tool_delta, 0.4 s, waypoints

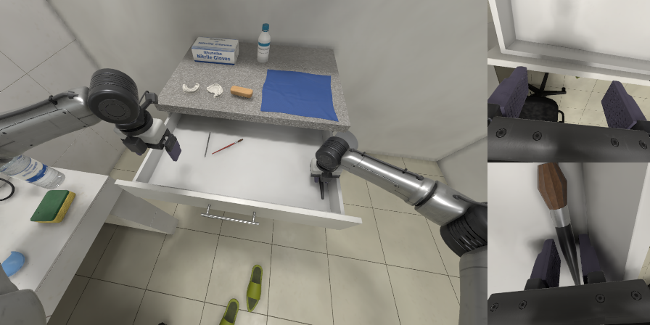R 308 586 276, 20 98 -3, 97 -21 -16, 27. L -237 371 256, 0 100 0, 98 0 -18, 94. Camera 605, 0 86 51, 100 0 0

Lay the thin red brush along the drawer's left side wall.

R499504429507500500500 L570541554500500534466
